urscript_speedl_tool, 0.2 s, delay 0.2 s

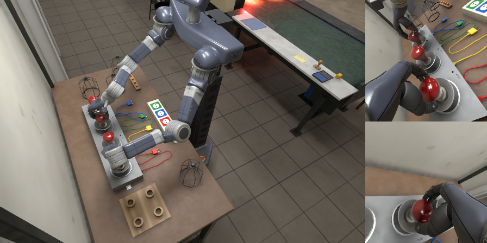R -390 968 786, 0 100 0, -99 0 12, 55, tips 16 11 125, 24 81 126, 6 82 126, -10 42 56, -22 41 51. L -250 970 530, 0 100 0, 53 0 -85, 55, tips 16 -11 125, 24 -81 126, 6 -81 126, -10 -41 57, -22 -42 51. Base. Camera 1117, 5 78 62, 100 -6 0

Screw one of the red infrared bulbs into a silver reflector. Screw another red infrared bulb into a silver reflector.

speedl(in_tool([0.002, -0.001, 0.000, 0.00, 0.00, 0.00]), a=5) # right
rq_move(90) # right
set_thumb([0.000, 0.005, 0.000]) # right
set_index([0.000, 0.000, 0.000]) # right
set_middle([0.000, 0.000, 0.000]) # right
set_ring([0.001, -0.006, 0.012]) # right
set_little([-0.003, -0.001, 0.016]) # right
speedl(in_tool([0.000, 0.000, 0.000, 0.00, 0.00, 0.00]), a=5) # left
rq_move(89) # left
set_thumb([-0.005, -0.003, 0.000]) # left
set_index([0.000, 0.000, 0.000]) # left
set_middle([0.000, 0.000, 0.000]) # left
set_ring([0.000, 0.005, 0.015]) # left
set_little([0.005, 0.007, 0.021]) # left
set_base([0.000, 0.000, 0.00])
